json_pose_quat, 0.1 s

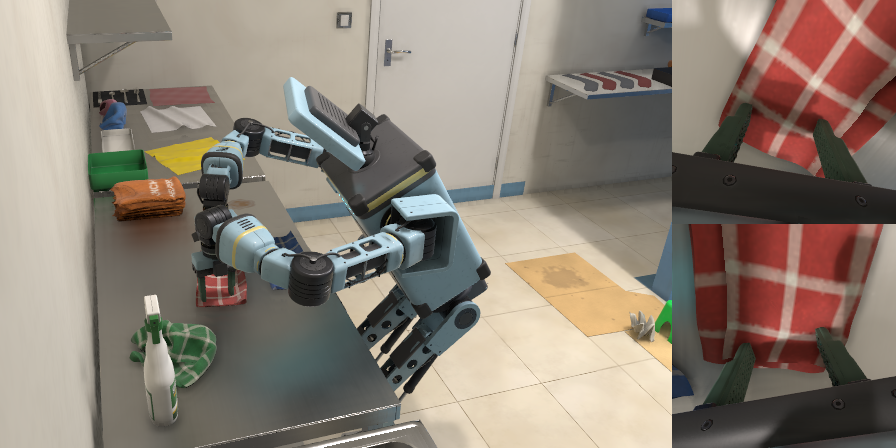R 528 -77 916, 0 -1 -100, 98 18 0, 62. L 561 128 916, 1 0 -100, -99 -16 -1, 63. Base. Camera 737 1601 1887, -28 -84 -46, -95 30 3
{"right": {"position": [0.528, -0.077, 0.916], "rotation": [0.003, 0.642, 0.767, -0.003], "gripper": 0.062}, "left": {"position": [0.561, 0.128, 0.916], "rotation": [0.002, -0.763, 0.646, -0.004], "gripper": 0.063}, "base": [0.000, 0.000, 0.000]}

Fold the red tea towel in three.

{"right": {"position": [0.523, -0.078, 0.914], "rotation": [0.003, 0.642, 0.767, -0.008], "gripper": 0.072}, "left": {"position": [0.556, 0.128, 0.914], "rotation": [0.003, -0.763, 0.646, -0.005], "gripper": 0.072}}
